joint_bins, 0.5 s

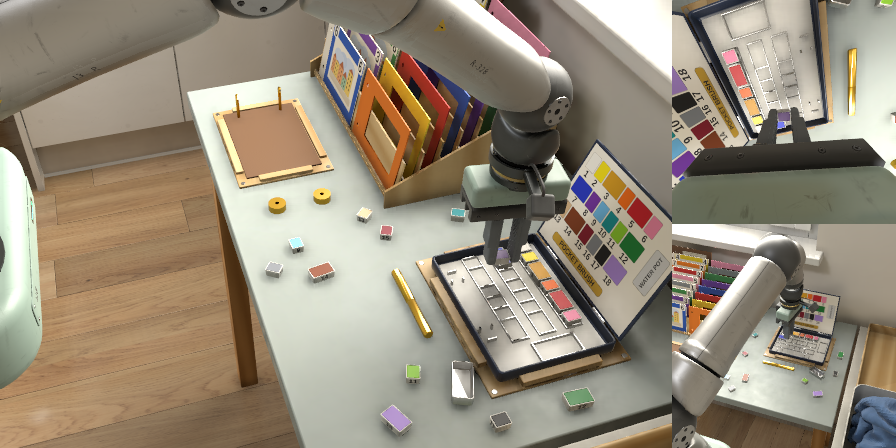R joints 17 61 22 75 -26 50 -69, 667 -47 55, -1 0 -100, -99 17 1, 18. Torso joints 541. Base. Camera 265 -644 726, 23 71 -67, 95 -30 0

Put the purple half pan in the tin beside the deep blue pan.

129 141 134 112 121 133 98 38 128 128 128 128
